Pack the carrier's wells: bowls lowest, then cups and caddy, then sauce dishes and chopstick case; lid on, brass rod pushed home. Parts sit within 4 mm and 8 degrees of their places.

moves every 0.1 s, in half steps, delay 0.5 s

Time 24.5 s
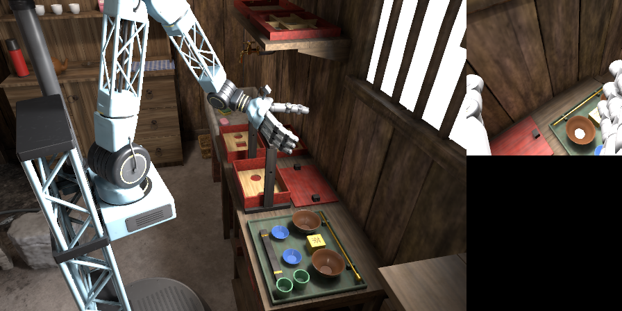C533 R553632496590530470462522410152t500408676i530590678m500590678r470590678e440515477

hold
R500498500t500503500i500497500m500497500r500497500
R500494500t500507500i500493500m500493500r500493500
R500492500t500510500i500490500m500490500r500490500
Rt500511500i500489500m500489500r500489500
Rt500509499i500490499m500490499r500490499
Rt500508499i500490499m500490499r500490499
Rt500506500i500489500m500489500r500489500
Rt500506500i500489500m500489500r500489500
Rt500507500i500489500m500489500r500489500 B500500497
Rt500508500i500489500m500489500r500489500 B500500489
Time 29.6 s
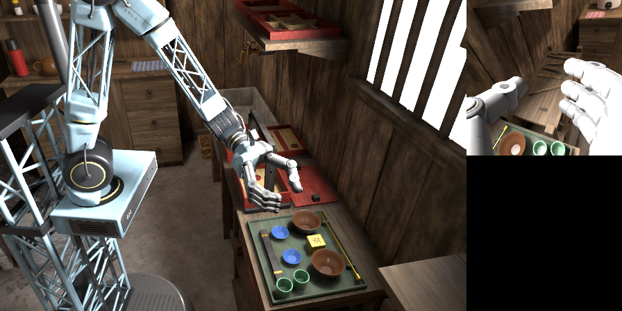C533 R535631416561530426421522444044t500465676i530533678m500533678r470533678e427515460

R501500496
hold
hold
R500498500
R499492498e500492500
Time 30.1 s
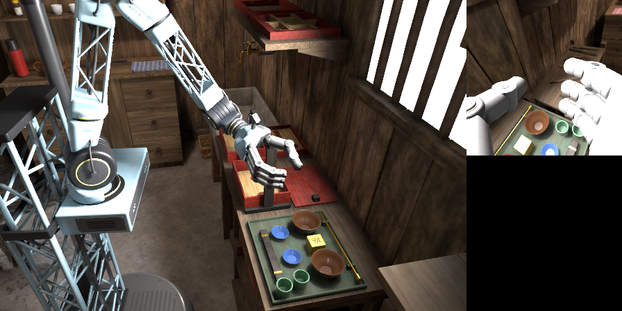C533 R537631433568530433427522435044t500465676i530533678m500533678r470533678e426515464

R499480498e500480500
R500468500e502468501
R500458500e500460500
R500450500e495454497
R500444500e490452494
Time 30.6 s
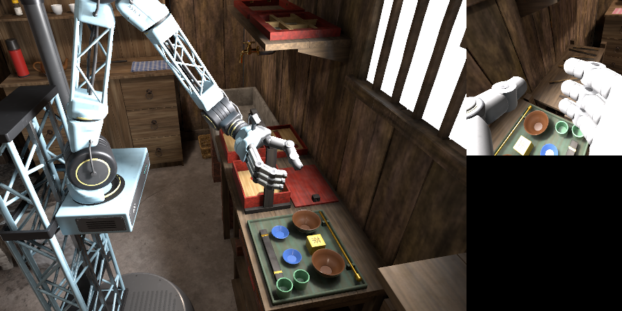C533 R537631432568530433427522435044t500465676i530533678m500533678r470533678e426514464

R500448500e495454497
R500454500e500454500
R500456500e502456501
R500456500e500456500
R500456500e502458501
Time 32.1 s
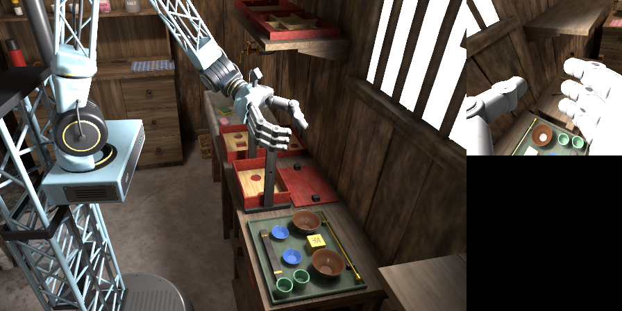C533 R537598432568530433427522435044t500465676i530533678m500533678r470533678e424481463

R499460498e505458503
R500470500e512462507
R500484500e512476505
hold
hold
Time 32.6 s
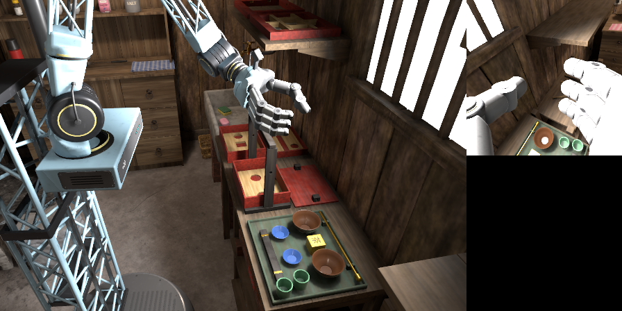C533 R537586432568530433427522435044t500465676i530533678m500533678r470533678e424470463

hold
hold
hold
hold
R500500500
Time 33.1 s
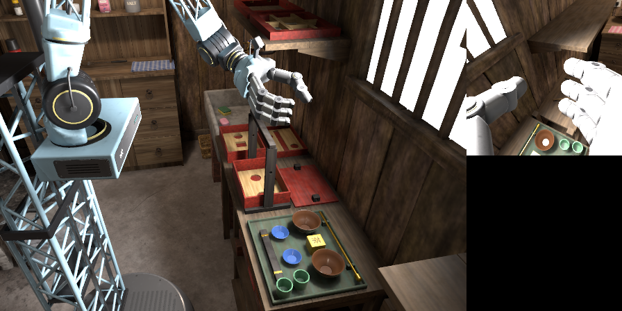C533 R537581432568530433427522435044t500465676i530533678m500533678r470533678e426465464

R502504499502502499500
R504510499506502498500
R506516500510502497500
R506522500514504498500
R509530502516506498500
R511536501520508497500
R513542501522508496500
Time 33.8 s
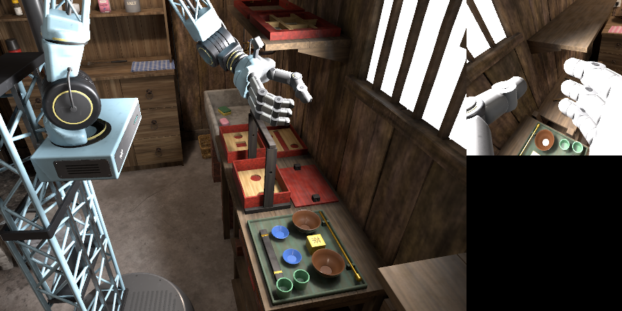C533 R538582432568530433427523436044t500465676i530533678m500533678r470533678e427465465

R513546501526510495500
R513554501530512494500
R515558502533514493500
R515564502533516493500
R513568503537518492500
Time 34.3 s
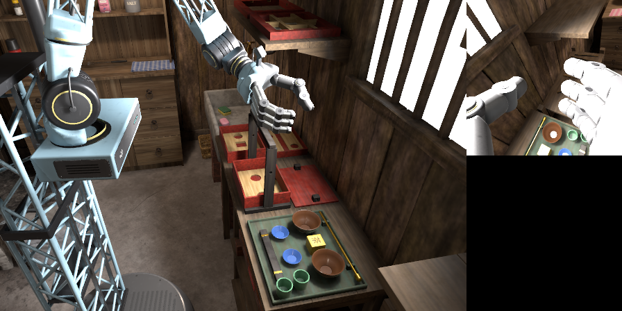C533 R540589432565538434424533444044t500465676i530533678m500533678r470533678e432466466

R514572507539522492500e542520512
R514576507542524493500e545522513
R513580509542526493500
R513582509544528493500
R511584510545532492500
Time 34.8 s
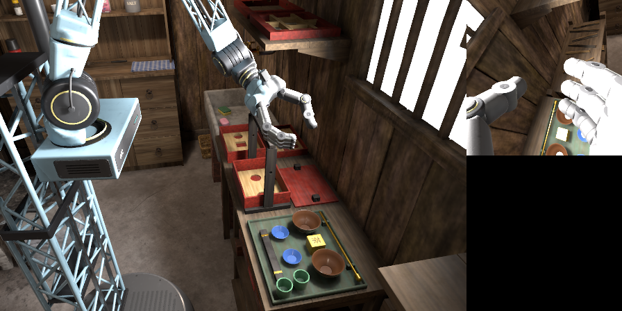C533 R543604433560551438421550465044t500465676i530533678m500533678r470533678e442470468

R511584511547534492500e552530503
R510586514547536492500e553534505
R508586516545538492500e554536502
R508588516546540494500e557538495
R508586516546542494500e556540493
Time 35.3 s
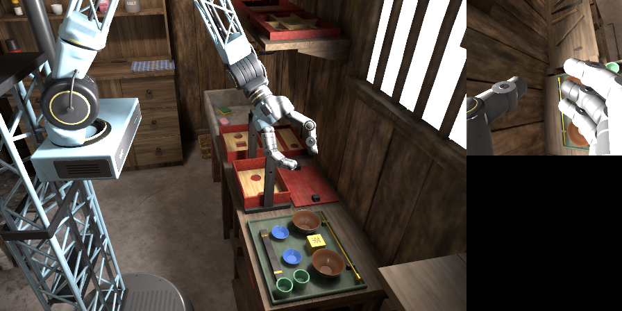C533 R546624435551567447422562504044t500465676i530533678m500533678r470533678e455477470

R507584519546544494500e556540491
R508582521546546494500e553542490
R506580521545546496500e553544488
R507576519543546499500e552544486
R508572521543548499500e550544485
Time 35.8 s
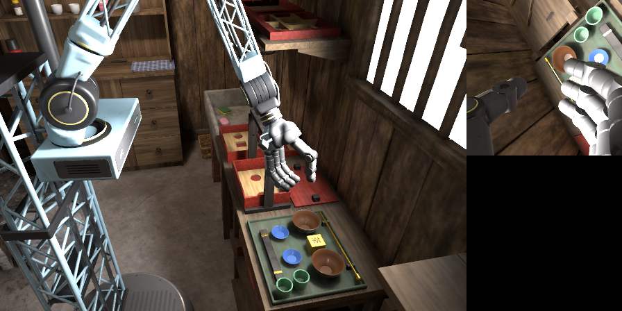C533 R549647439541583461436556553044t500465676i530533678m500533678r470533678e470487470

R508570521541548499500e547546483
R506568521539546500500e545546482
R507562519537546500500e542546480
R507558519538544502500e540544481
R507554519536544503500e537544482
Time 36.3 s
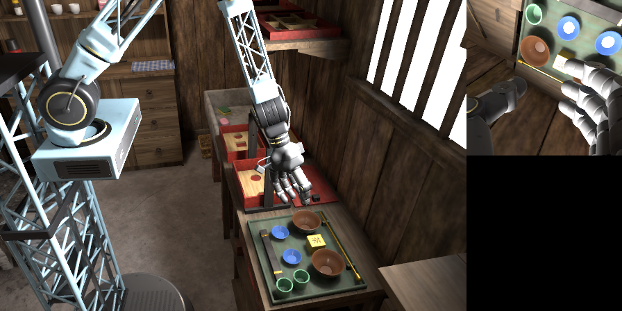C533 R550667445531593480469530590044t500465676i530533678m500533678r470533678e483498468

R507550517534542503500e535542483
R507546517530540504500e533542483
R506540515528536505500e528538482
R507536513526534505500e526536483
R505534511526530504500e524536481
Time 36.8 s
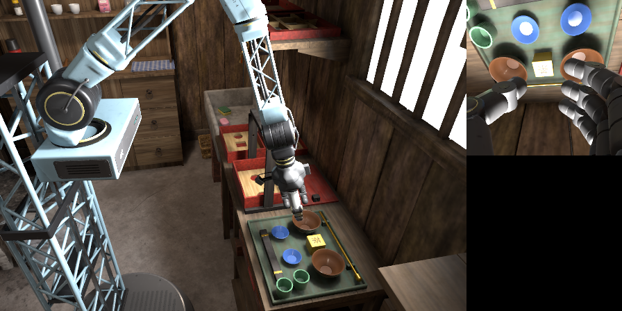C533 R552684451526596500509498600044t500465676i530533678m500533678r470533678e494510464

R507528511524528504500e521532484
R504526509520526505500e517530487
R506520507518522504500e516524490
R504520507515518502500e514522490
R503514505511516503500e510518491
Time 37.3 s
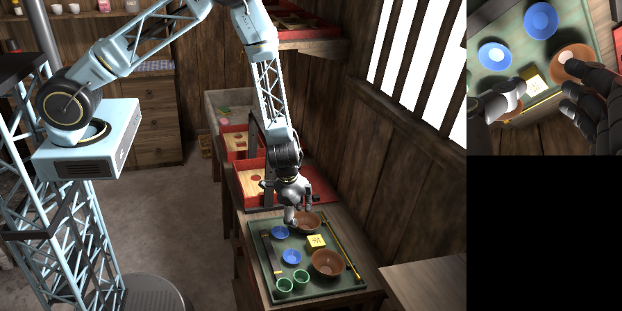C533 R554694455524596515542476587044t500465676i530533678m500533678r470533678e501520460

R501512504509512504500e506512492
R501506502507508502500e505510495
R500504500
R502502499502502499500
hold
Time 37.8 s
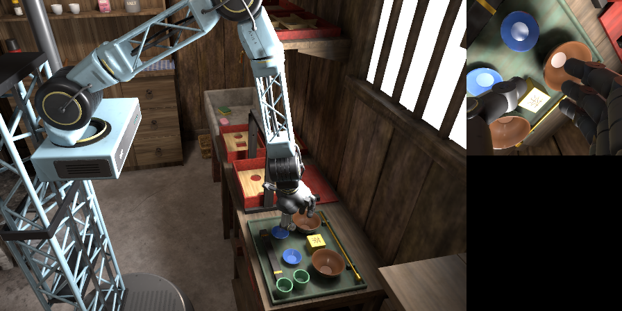C533 R555700457526593525559464572044t500465676i530533678m500533678r470533678e505526457

R500500500
hold
hold
hold
R506520507
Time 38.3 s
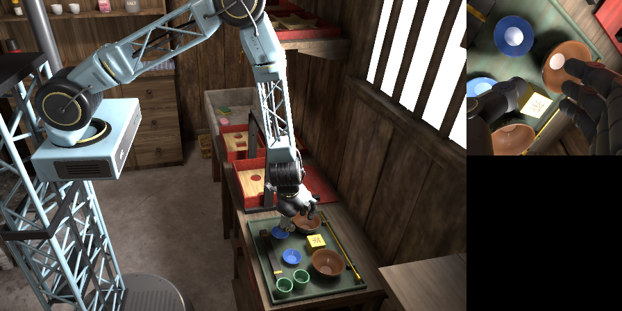C533 R555702458526593528563462568044t500465676i530533678m500533678r470533678e506527456

R512542513
R515556519
R517554516
R512544513
R508532508
R505516505
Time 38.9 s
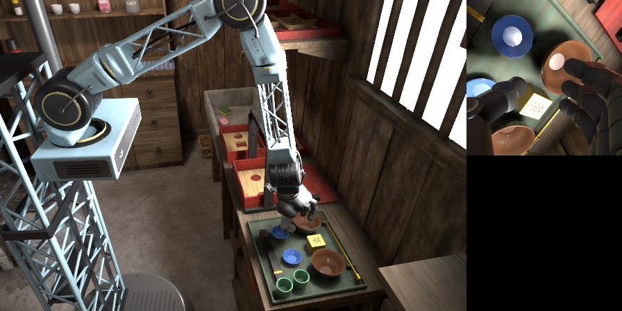C533 R556706459525593528563462568044t500465676i530533678m500533678r470533678e507531457

hold
R500500500
hold
hold
Rt500503500i500497500m500497500r500497500
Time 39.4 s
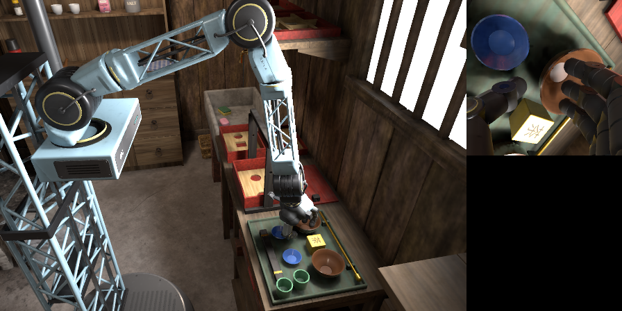C533 R559716462525593528563462568044t500465676i530533678m500533678r470533678e511540458

Rt500505500i500495500m500495500r500495500
hold
Rt500504500i500495500m500495500r500495500
Rt500504500i500495500m500495500r500495500
Rt500504500
Rt500504500i500495500m500495500r500495500
Rt500504500i500496500m500496500r500496500
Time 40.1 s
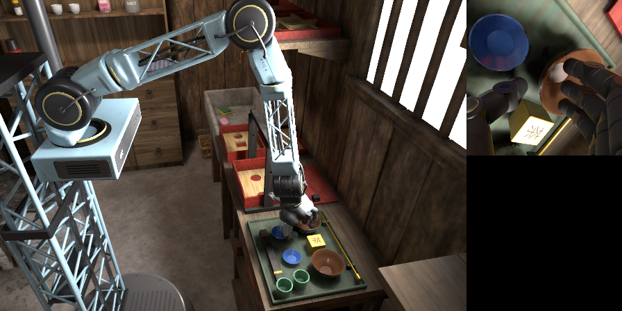C533 R559716462526593528563462568039t500468676i530530678m500530678r470530678e511540458

Rt500504500i500495500m500495500r500495500
Rt500504500i500501500m500495500r500495500
Rt500504500i500501500m500496500r500495500
Rt500504500i500502500m500495500r500495500
Rt500504500m500495500r500495500
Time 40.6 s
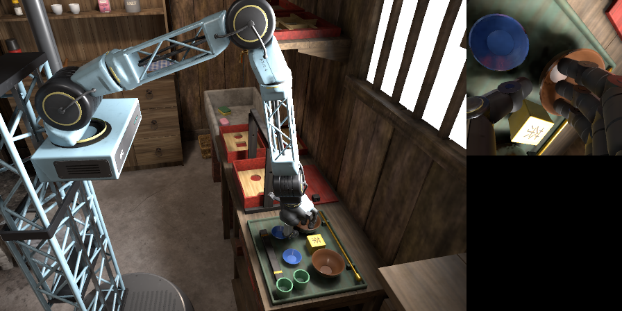C533 R559716462526593528563462568027t500473676i530524678m500523678r470523678e511540458

Rt500504500r500495500
Rt500504500m500495500r500495500
Rt500499500m500495500r500499500
Rm500495500
Rm500495500r500500499
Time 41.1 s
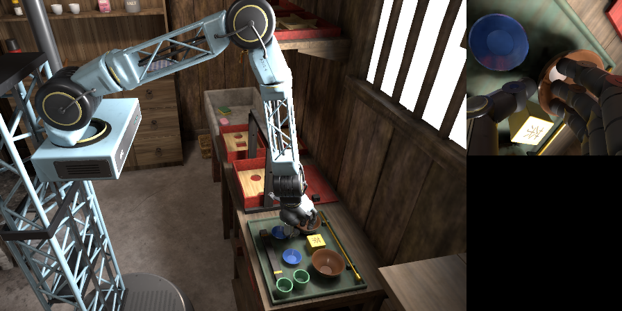C533 R559716462526593528563462568015t500479675i530523678m500517678r470517678e511540458

Rt500504499i500498500m500499500r500496499
Rt500512496i500494498m500497498r500492497
Rt500518493i500491497m500494496r500489496
Rt500518492i500489496m500493496r500489495
R498486499t500517493r500488496
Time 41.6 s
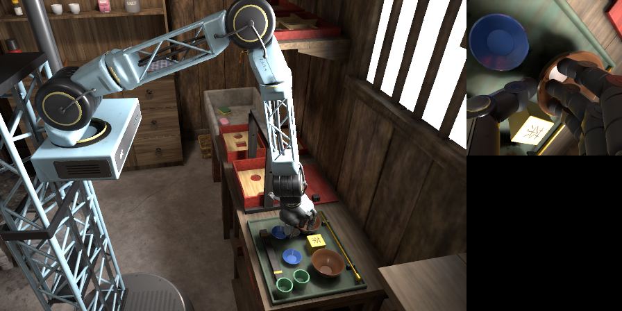C533 R559716462526593528563462568008t500479676i530524678m500510678r470516679e511540458

R493464498r500487495
R475442498500498500500
R446434500500496500500
R417438499500494500500
R401442499500494500500
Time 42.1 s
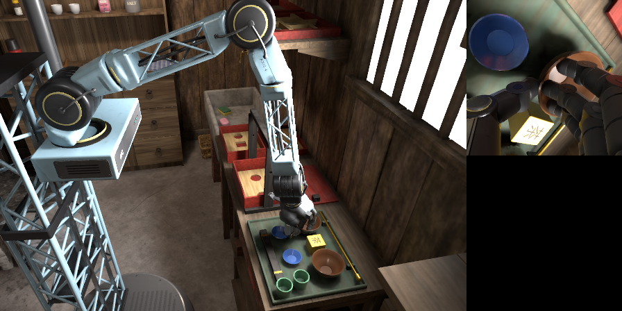C533 R559716462526593528563462568000t500483675i530523678m500505675r470515678e511540458

R392446500502492501500e463440518
R390448500502492501500e463444518
R391450502501492502500
R392452506500492500500
R394454520501490502500
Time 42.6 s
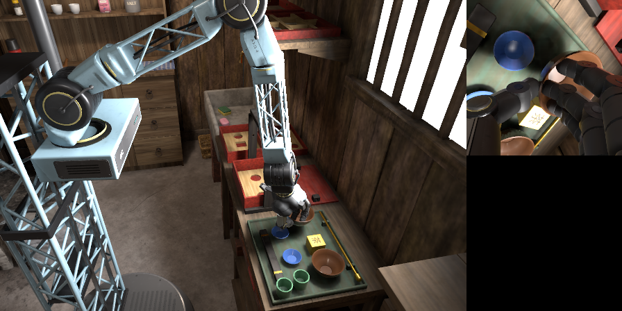C533 R547702462525593528561462570000t500483675i530523678m500505675r470515678e503524460

R396458538501490502500
R411466563501488502500
R430480589500488500500
R458494606501488502500e472492582
R481506615501488502500e477504585
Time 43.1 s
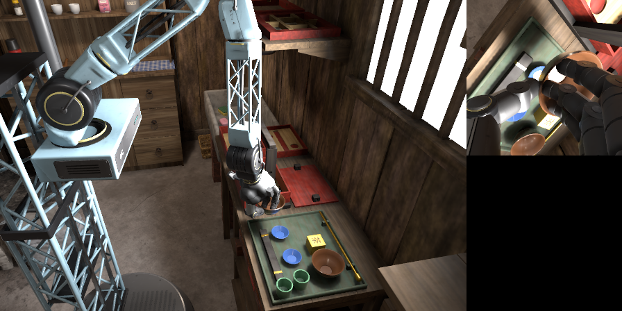C533 R520689462524592530556462573000t500483675i530523678m500505675r470515678e494510465

R502514617500490500500e483510577
R512520617502492499500e487518570
R518524615502492499500
R522526614500492500500
R524524616500492500500
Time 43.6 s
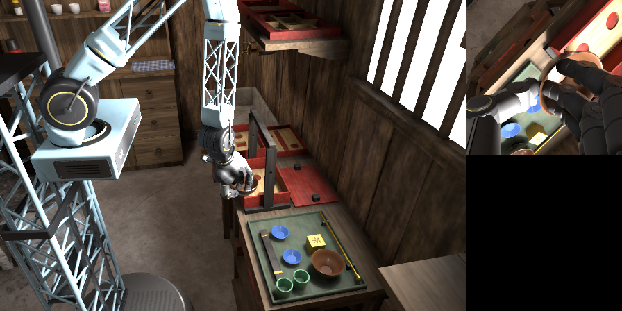C533 R502683482520593532549462578000t500483675i530523678m500505675r470515678e486505482

R524524614500494500500
R527526609502492499500
R531528601502494499500
R537536577502496499500
R545542546
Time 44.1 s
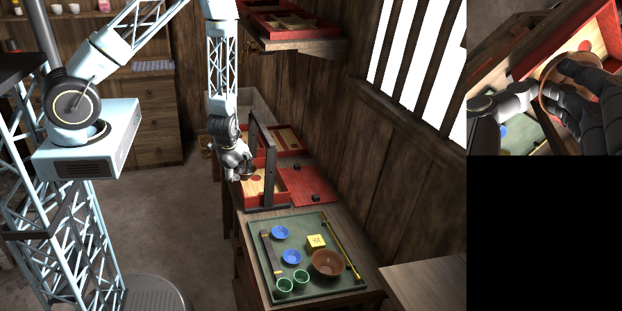C533 R506689511517593533544463582000t500483675i530523678m500505675r470515678e483510498

R542550518t500515494i500489496r500486494e529554515
R532552504e524554519
R517552502e519552524
R510546499e516546521
R506534498e509534518
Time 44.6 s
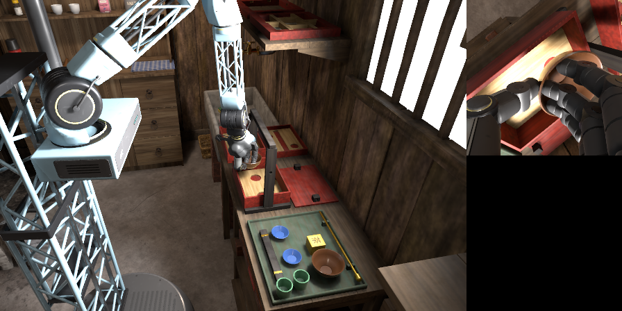C533 R514697536515593534540463584000t500483675i530523678m500505675r470515678e486520505

Re503516510
R498502501
hold
hold
R498502501501500496500
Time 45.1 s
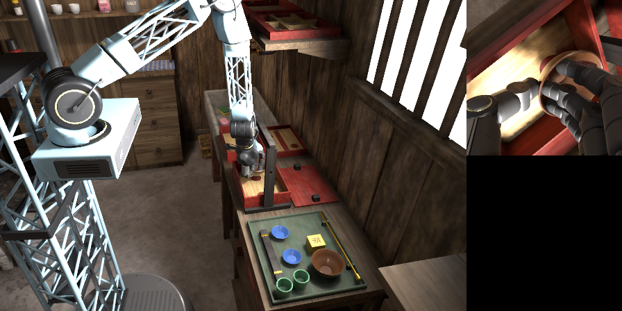C533 R520710537515593534540463584000t500483675i530523678m500505675r470515678e492532509

R496504501502500491500
R493510504501500489500
R497512503502500491500
R498518501
R501518498
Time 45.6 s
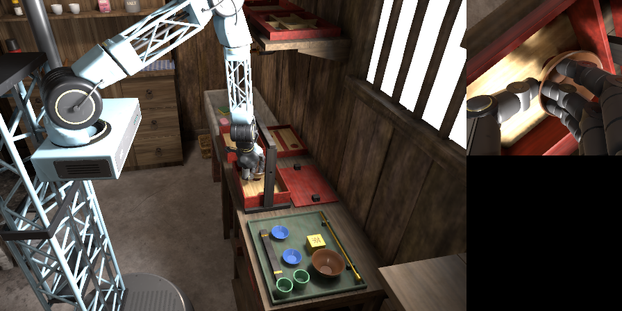C533 R520711537516593534540462584000t500483675i530523678m500505675r470515678e491532511

R498514501499500498500
R500504500
R498498501
hold
hold
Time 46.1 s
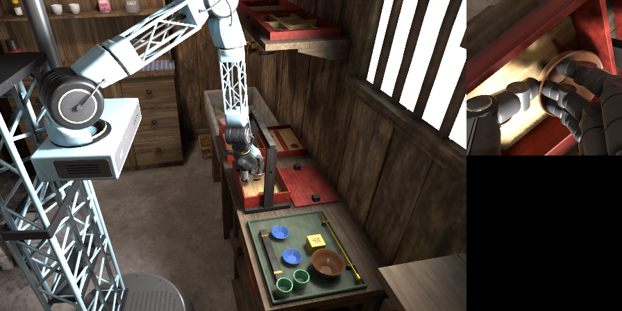C533 R519714538521591535537459583000t500483675i530523678m500505675r470515678e488537520

Rt500493500i500507500m500506500r500505499
Rt500490499i500506499m500505499
Rt500491499m500505499r500505499
Rt500493500i500506499m500507501r500506499
Rt500501501i500503501m500509503r500508501
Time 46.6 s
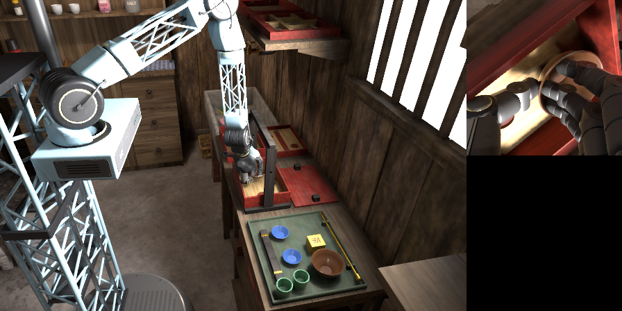C533 R519716538522591535537459583000t500483675i530523678m500505675r470515678e487538521

R499502498t500506501i500501501m500510503r500509501
Rt500509501i500498501m500509502
R500500500500500500500t500507500i500498500m500508501
Rt500500501i500499500m500508500r500502500
Rt500496500m500508500
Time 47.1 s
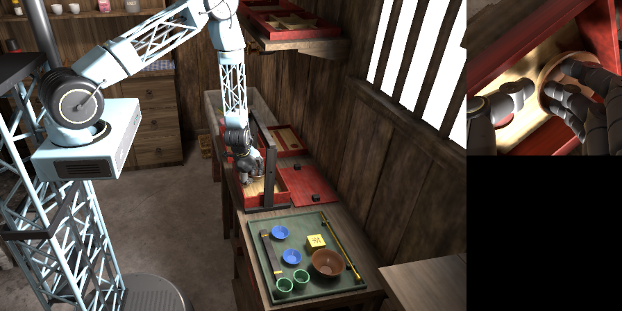C533 R519716538522591535537459583014t500475674i530530677m500512675r470521677e487538521

Rt500493500r500501500
Rt500495500i500501500
Rt500498500m500502500r500501500
R498488494t500501500
R493468487
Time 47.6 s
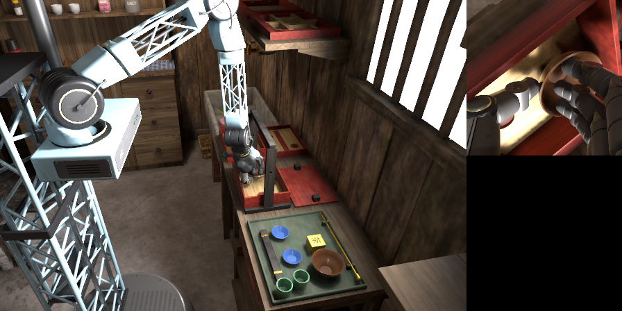C533 R519716538522591535537459584021t500481675i530530678m500525678r470529678e487538521

R483446482
R468434480
R452438484
R432450493
R427466499
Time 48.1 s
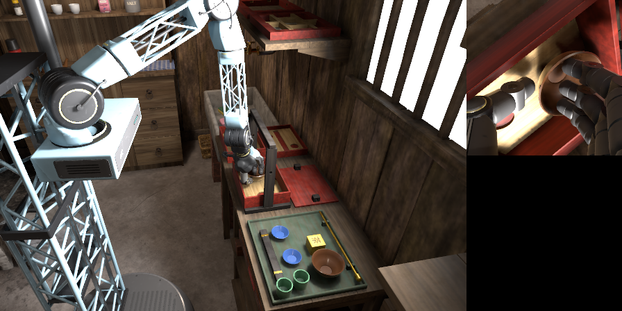C533 R519714537522591535537459584030t500476675i530530678m500530678r470530678e486535520

R438476502
R461486500
hold
R496498501
hold
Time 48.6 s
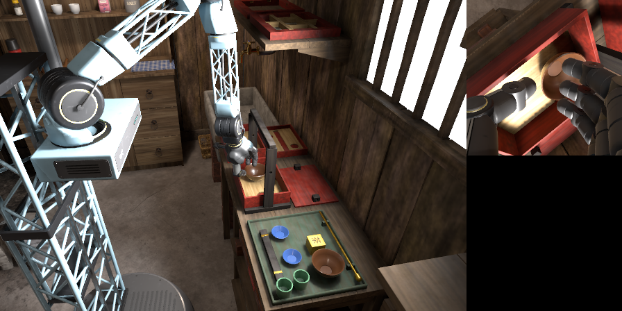C533 R507700534522591535537459583030t500477675i530530678m500530678r470530678e477522520

R498500501
R499500496t500492500i500498500m500498500r500498500
R502500475500506500500t500489500i500501500m500501500r500502500
R507498447500514500500t500489500i500502500m500502500e511502489
R509498415501522502500r500503500e522502475
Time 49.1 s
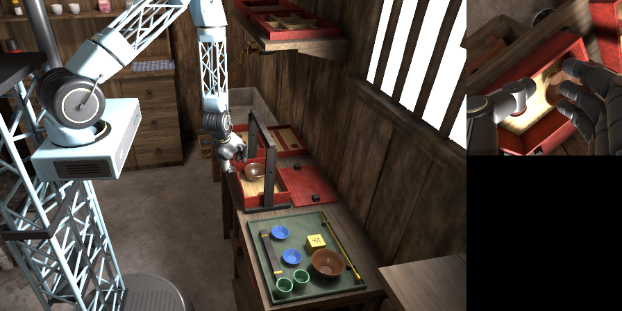C533 R501698534522591535537459584030t500477675i530530678m500530678r470530678e474520522

R510498398501526502500
R510498388501528502500m500501500
R510498390501528502500
R510498390501528502500
R514498391499528502500e538506449
R520498389501528502500e538504442
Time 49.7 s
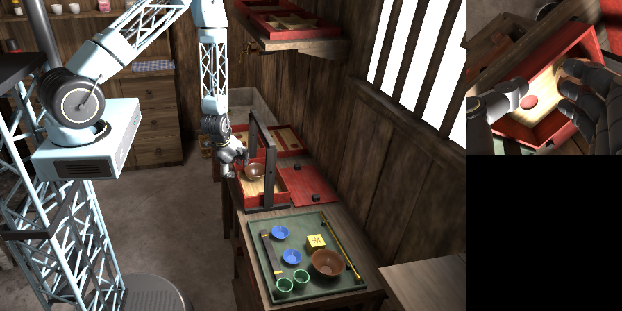C533 R502697522525591533546459579042t500467675i530532678m500532678r470532678e478520517

R525498390501530502500e538504434
R531498392500530500500
R541496396498530501500
R546498401499530502500
R552498401501530502500
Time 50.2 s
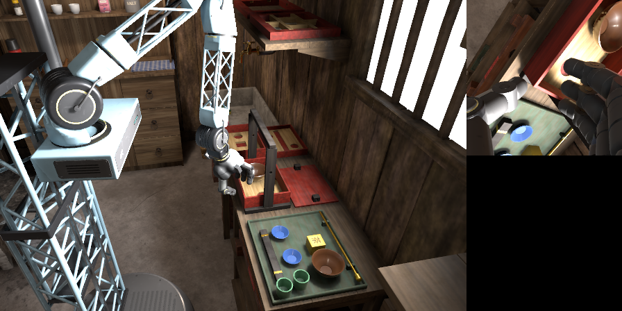C533 R505697494531592526564460565043t500466675i530532678m500532678r470532678e489521503

R559498404501530502500
R565496410501530502500e516492427
R574496418501530502500
R577496422500528500500
R583496422500528500500
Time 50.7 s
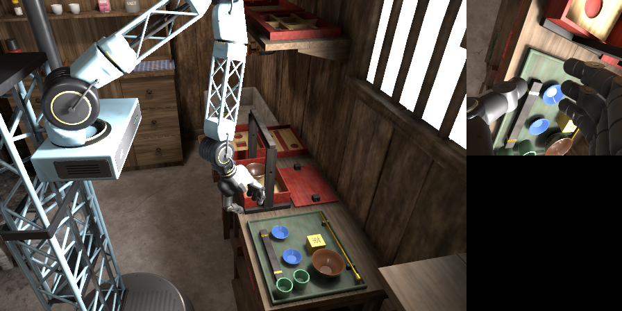C533 R515696468535592518579461546043t500466675i530532678m500532678r470532678e497521483

R584496426500528500500
R584496428500528500500
R583500430501528502500
R580506433502526499500
R574514443502522499500
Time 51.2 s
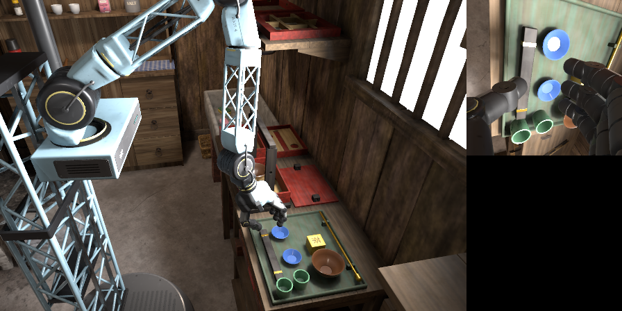C533 R532696446537592509589462525043t500466675i530532678m500532678r470532678e500519464

R554524463500514500500
R535528483500508500500
R513522494
R504508499
hold
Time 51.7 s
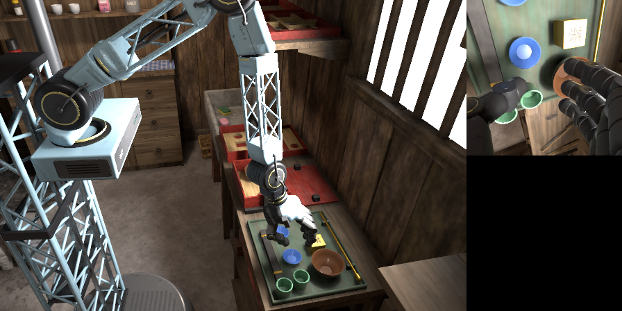C533 R553696428538593502593462502043t500466675i530532678m500532678r470532678e502521446

hold
hold
R508522500e512524515
R516544500e523546517
R521560501e530562511
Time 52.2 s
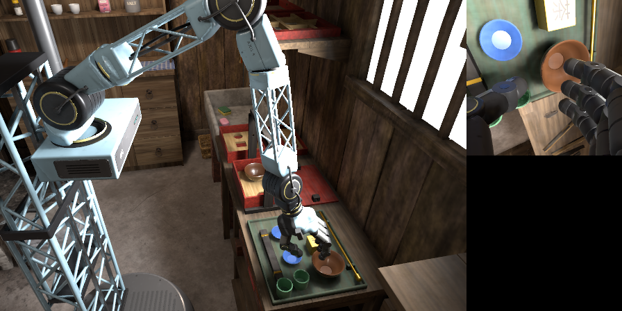C533 R559701424537593500593463497043t500466675i530532678m500532678r470532678e505526443

R521558501498498499500e527556509
R516546500e521548509
R513534503e515536509
R507518502e507520504
R502506499e503508503
